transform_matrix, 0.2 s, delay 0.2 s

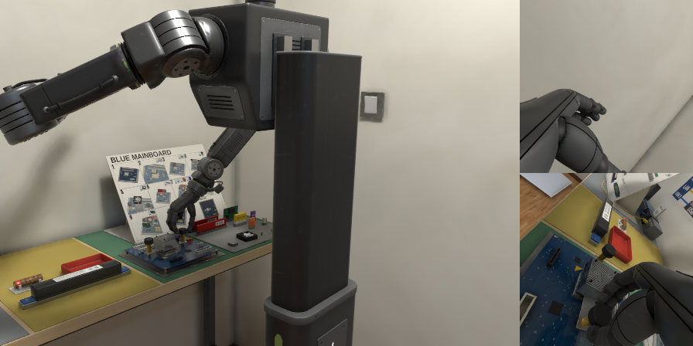R 424 -84 875, 0 0 -100, 30 96 0, 28, tips 13 19 104, 20 59 105, 5 59 105, -9 34 55, -18 33 50. L 583 73 1306, -12 -98 17, -96 7 -27, 81, tips 13 10 103, 18 -89 104, 3 -89 105, -11 -90 102, -24 -88 86. Base. Camera -622 763 1330, 64 -74 -21, -75 -66 2
right matrix: -0.955 0.295 0.003 0.424 0.295 0.955 0.000 -0.084 -0.003 0.002 -1.000 0.875; gripper: 0.028; thumb: 0.013 0.019 0.104; index: 0.020 0.059 0.105; middle: 0.005 0.059 0.105; ring: -0.009 0.034 0.055; little: -0.018 0.033 0.050
left matrix: -0.256 -0.959 -0.120 0.583 0.200 0.069 -0.977 0.073 0.946 -0.274 0.174 1.306; gripper: 0.081; thumb: 0.013 0.010 0.103; index: 0.018 -0.089 0.104; middle: 0.003 -0.089 0.105; ring: -0.011 -0.090 0.102; little: -0.024 -0.088 0.086
base: 0.000 0.000 0.000

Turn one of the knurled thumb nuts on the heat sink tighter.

right matrix: -0.955 0.295 0.002 0.423 0.295 0.955 0.000 -0.083 -0.002 0.001 -1.000 0.875; thumb: 0.013 0.019 0.105; middle: 0.005 0.059 0.106
left matrix: -0.256 -0.959 -0.120 0.583 0.200 0.068 -0.977 0.073 0.946 -0.274 0.174 1.306
